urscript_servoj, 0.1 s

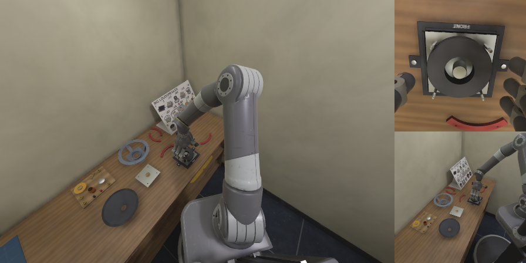R joints 13 39 32 115 -45 41 -100, 529 117 85, 0 1 -100, -66 75 1, 119, tips 0 -72 176, 30 70 178, 0 70 178, -30 70 179. Torso joints 818. Base. Camera 16 141 864, 64 -13 -75, -20 -98 0
servoj([0.2320, 0.6817, 0.5589, 2.0133, -0.7785, 0.7079, -1.7420])
rq_move(56)
set_thumb([0.000, -0.072, 0.176])
set_index([0.030, 0.070, 0.178])
set_middle([0.000, 0.070, 0.178])
set_ring([-0.030, 0.070, 0.179])
set_torso([0.818])
set_base([0.000, 0.000, 0.0000])

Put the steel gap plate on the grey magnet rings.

servoj([0.2212, 0.6795, 0.5606, 2.0137, -0.7763, 0.7117, -1.7327])
rq_move(53)
set_thumb([0.000, -0.074, 0.176])
set_index([0.030, 0.072, 0.178])
set_middle([0.000, 0.072, 0.178])
set_ring([-0.030, 0.072, 0.179])
set_base([0.000, 0.000, 0.0001])
